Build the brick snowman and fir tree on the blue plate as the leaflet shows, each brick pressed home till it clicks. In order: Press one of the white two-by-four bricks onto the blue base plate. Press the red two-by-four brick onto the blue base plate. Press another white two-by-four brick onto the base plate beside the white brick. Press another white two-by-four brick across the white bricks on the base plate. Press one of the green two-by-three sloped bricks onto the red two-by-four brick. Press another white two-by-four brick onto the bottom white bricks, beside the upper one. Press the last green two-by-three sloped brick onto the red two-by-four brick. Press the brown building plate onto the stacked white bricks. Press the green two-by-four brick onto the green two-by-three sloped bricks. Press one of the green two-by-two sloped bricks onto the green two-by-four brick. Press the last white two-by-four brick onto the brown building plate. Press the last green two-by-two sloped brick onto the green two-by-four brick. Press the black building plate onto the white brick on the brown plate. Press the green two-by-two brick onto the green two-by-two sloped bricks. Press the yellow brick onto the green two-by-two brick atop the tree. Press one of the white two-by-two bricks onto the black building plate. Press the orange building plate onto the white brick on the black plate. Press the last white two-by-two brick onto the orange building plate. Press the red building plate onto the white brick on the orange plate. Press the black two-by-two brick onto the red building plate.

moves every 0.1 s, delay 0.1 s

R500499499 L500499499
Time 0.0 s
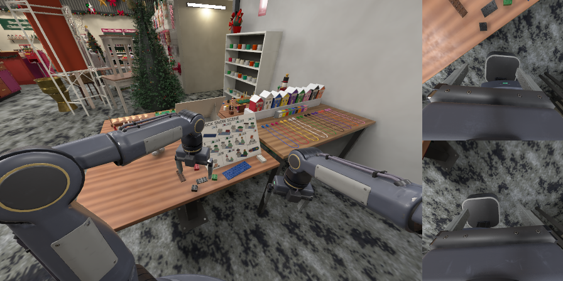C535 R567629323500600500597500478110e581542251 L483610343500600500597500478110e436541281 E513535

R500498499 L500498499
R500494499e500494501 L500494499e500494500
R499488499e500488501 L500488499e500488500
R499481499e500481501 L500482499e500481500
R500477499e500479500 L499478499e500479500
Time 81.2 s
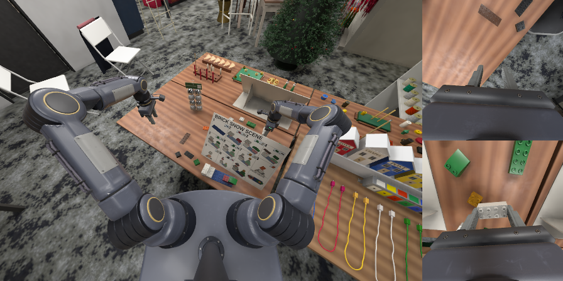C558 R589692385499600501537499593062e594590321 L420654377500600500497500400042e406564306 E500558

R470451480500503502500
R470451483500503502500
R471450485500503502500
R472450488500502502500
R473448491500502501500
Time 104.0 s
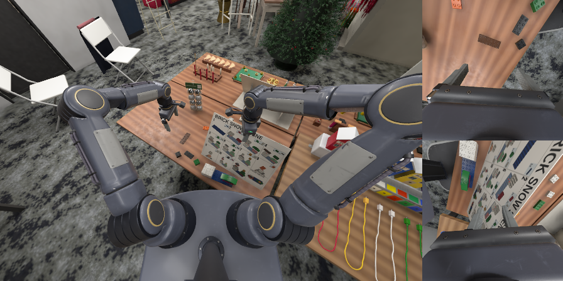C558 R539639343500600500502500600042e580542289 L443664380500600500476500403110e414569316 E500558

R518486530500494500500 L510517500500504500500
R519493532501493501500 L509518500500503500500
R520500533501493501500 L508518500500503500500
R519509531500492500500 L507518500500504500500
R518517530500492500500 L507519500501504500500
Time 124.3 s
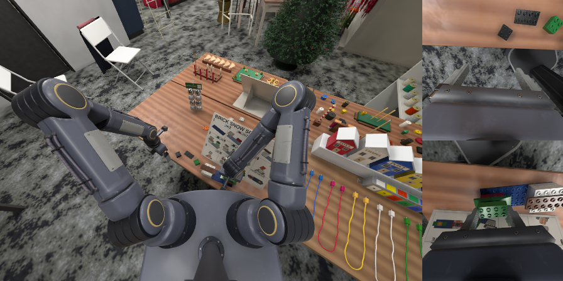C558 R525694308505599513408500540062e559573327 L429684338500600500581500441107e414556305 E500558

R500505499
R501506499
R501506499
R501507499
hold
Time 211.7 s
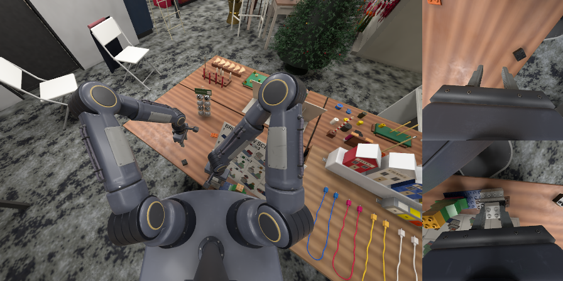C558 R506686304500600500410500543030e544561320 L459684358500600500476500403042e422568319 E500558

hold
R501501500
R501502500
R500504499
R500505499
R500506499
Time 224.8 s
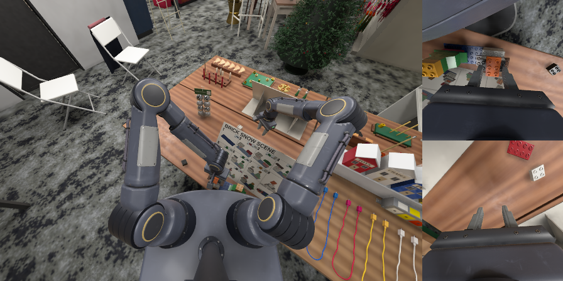C558 R578684379500600500462500592042e593578317 L506684305500600500410500543043e456569325 E500558

hold
R498495500500499500504 L499493499
R496491502500497500500 L498486500500499500500
R493488505500495500500 L494482502500494500500
R489489509500495500500 L488483504500487500500
R484491513500495500500 L481486508500483500500
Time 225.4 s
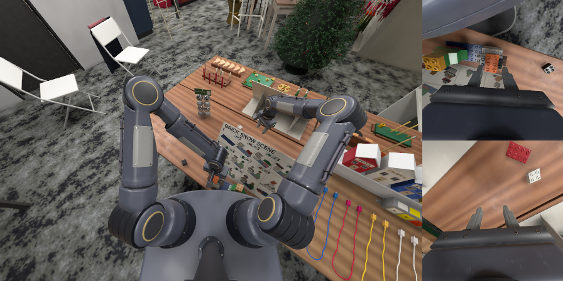C558 R576680380500600500458500591046e592577317 L504679305500600500408500538043e452566323 E500558

R481495516500494500500 L475490511500482500500
R480498517500494500500 L471494513500481500500
R479500517500494500500 L470495513500480500500
R480503516500495500500 L470497513500481500500
R480505517501495500500 L470498513500481501500
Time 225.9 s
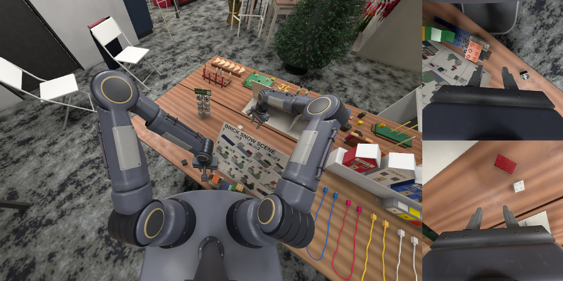C558 R567679389500600499449500586046e586581322 L491675311500600500400500505043e439559317 E500558

R482507516501495500500 L470500513500481500500
R482509516501495500500 L470501514500480500500
R482511515500495500500 L470502514500480500500
R482513515500494499500 L471503513500481500500
R484515514500494499500 L471504513500481501500
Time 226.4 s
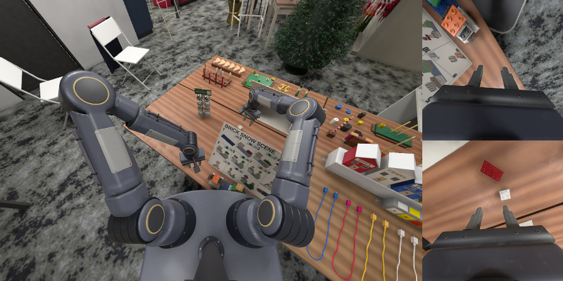C558 R558684398500600500441500581046e579590329 L476675319501600500404500471043e428556312 E500558

R486517512500495500500 L472505513500481501500
R489519510501495500500 L472507513501481500500
R490522508501495500500 L473510513501481500500
R494520505501495500500 L478513510500481500500
R496517503500495500500 L484514507500481500500e494510506
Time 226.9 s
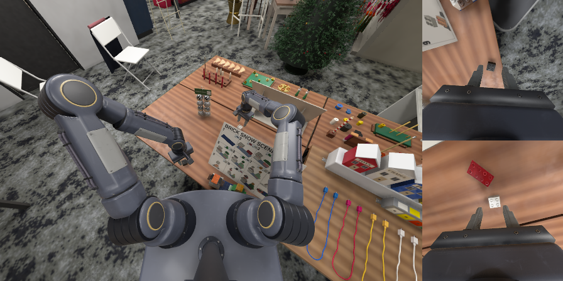C558 R551694403500600500434500575046e570601334 L462679326500600500420500440043e420556309 E500558

R499512501500496500500 L491511503500485500500
R499508499500497500500 L496507500500490500500
L500503499
L501501499
R500499499
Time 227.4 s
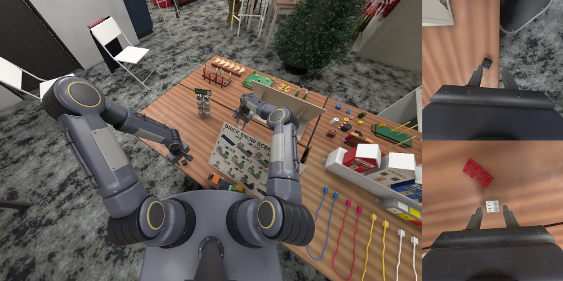C558 R551699404500600500430500571046e568607335 L459684327501600500433500426043e419559311 E500558

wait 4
R501499498 L501500499
hold
hold
hold
R500508499
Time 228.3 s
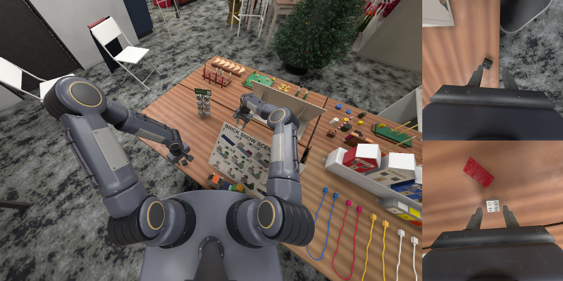C558 R551699404500600500430500571046e569606335 L459684327500600500432500426043e419559311 E500558

R500516500
R500518499
R500514499501500500460
R500509499501500500460 L500499499
R500505499500500500460
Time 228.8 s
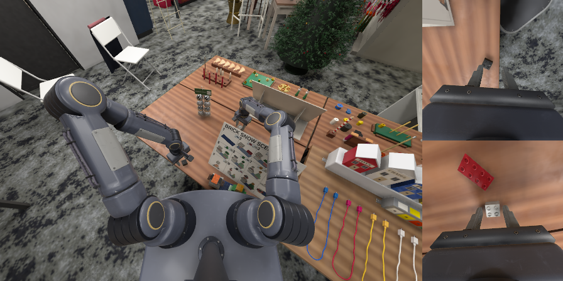C558 R551706404500600500430500571046e567611335 L459684327500600500432500426043e419559311 E500558

hold
R500499499500500500460
R500498499501500500469
hold
R500499499500500500500
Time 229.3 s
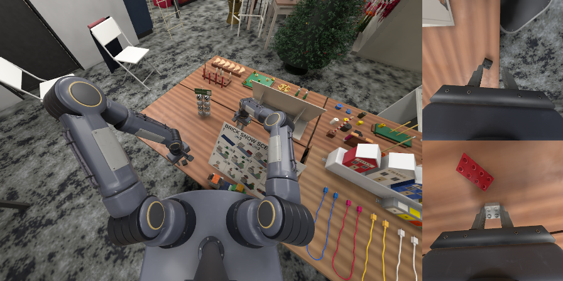C558 R551707404500600500430500571030e567612336 L459684327500600500432500426043e419559311 E500558

hold
hold
hold
R500493499
R500485499
R500473499500499500500
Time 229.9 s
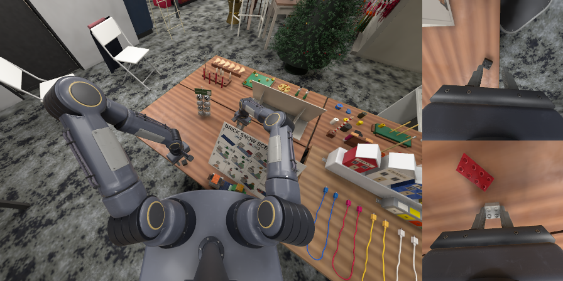C558 R551706404500600500430500571030e567612335 L459684327500600500432500426043e419559311 E500558

R500464498
R499453497500498500500e510470494
R498447495500497500500
R498442493500497500500
R496444490499497500500
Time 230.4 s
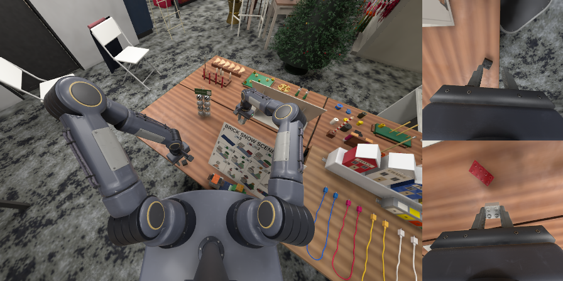C558 R551687403500600501428500569030e571598333 L459684327500600500432500426043e419559311 E500558

R495443488500497500500
R493443485500497500500
R493445482500497500500
R491447479499497500500
R488450474499497501500
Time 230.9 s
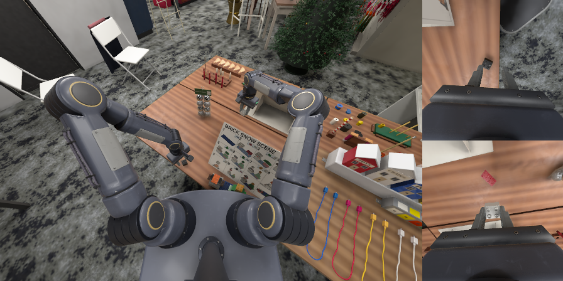C558 R548658397500600501424500565030e574577326 L459684327500600500432500426043e419559311 E500558

R487453471
R486457466500498500500
R483460462500497500500
R481466458499497500500
R479470455499497500500e504476473
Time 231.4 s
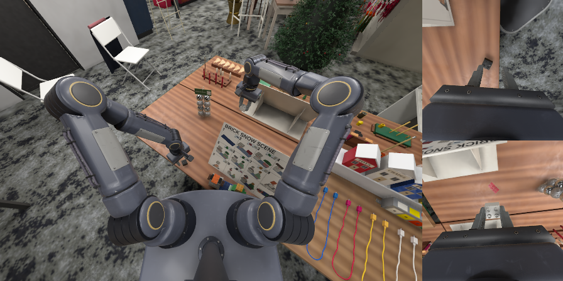C558 R541635382500600501421499562030e577559313 L459684327500600500432500426043e419559311 E500558

R478477452499497500500
R478483449500497500500
R477489449500497500500
R477494448499497500500
R476501447499497500500
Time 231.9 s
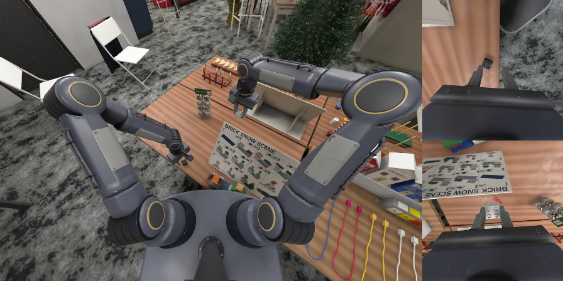C558 R530624358500600501418500557030e578546298 L459684328500600500432500426043e419559311 E500558

R477506448500497500500
R477512450500497501500
R477517451
R479524453499498500500
R480529454499497500500
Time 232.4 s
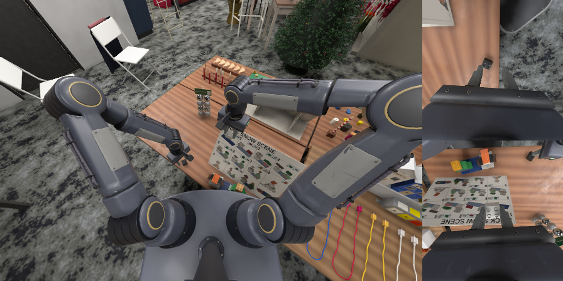C558 R518628332500600501415500553030e577540288 L459684328500600500432500426043e419559312 E500558

R482534458500497500500
R484539463500497500500
R486544469500497501500
R488548474500497501500
R491551479500497500500
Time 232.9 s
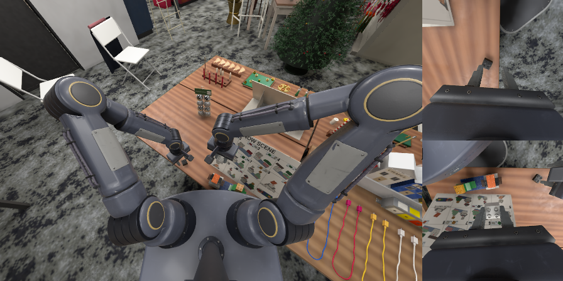C558 R510647312500600500413500549030e569541295 L459684328500600500432500426043e419559312 E500558

R493552484500497500500
R496548490500497500500
R498539494500497500500
R500527497
R500517498
